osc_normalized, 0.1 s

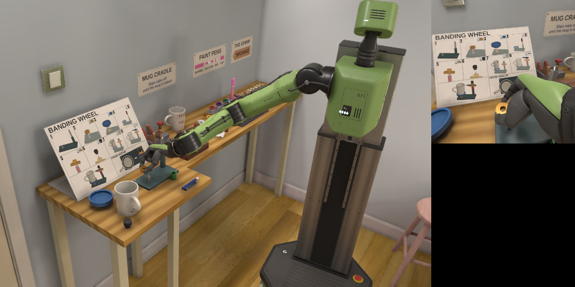R 439 -665 74, 50 -39 -78, -54 -84 7, 15, tips 15 26 124, 15 68 125, 7 45 63, -10 43 55. Base. Camera 1503 128 892, -80 -37 -47, -45 89 5

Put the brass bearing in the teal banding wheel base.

[-0.015, 0.020, 0.004, 0.025, -0.014, -0.081, 1.00, 0.000, 0.000, 0.000, 0.000, 0.000, 0.000, 0.000, 0.000, 0.000, 0.000, 0.000, 0.000, 0.000, 0.000, 0.000]
